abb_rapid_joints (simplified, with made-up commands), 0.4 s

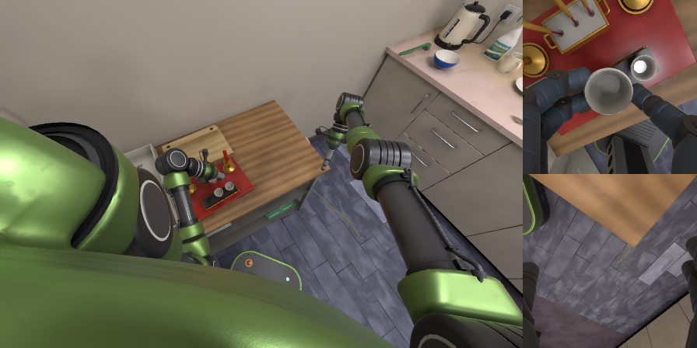R joints -12 61 15 9 -115 13, 663 -77 170, 0 0 -100, 100 0 0, 126, tips 0 -75 146, 12 74 147, -12 74 147. L joints 39 -15 130 44 -109 81, 366 343 183, 24 10 -96, 32 -95 -2, 30, tips 0 24 145, 12 -24 146, -12 -22 146. Torso joints 704. Base. Camera 94 24 911, 44 17 -88, 35 -94 0
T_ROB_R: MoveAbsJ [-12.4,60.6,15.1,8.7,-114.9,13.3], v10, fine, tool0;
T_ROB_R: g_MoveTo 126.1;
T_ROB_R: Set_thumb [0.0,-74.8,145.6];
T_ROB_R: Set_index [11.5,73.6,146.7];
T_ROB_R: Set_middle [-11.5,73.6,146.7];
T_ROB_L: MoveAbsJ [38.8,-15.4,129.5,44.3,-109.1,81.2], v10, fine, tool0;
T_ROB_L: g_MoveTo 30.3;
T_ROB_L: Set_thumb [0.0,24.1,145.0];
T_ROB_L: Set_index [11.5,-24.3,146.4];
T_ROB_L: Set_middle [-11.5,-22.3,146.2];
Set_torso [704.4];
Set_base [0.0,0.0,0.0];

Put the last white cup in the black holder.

T_ROB_R: MoveAbsJ [-12.4,60.7,14.9,8.7,-114.7,13.2], v10, fine, tool0;
T_ROB_L: MoveAbsJ [50.6,-21.0,120.4,42.1,-108.1,63.2], v300, fine, tool0;
T_ROB_L: g_MoveTo 15.7;
T_ROB_L: Set_thumb [0.0,16.3,143.1];
T_ROB_L: Set_index [11.5,-17.7,144.6];
T_ROB_L: Set_middle [-11.5,-16.7,144.5];
Set_base [-0.1,-0.1,0.0];
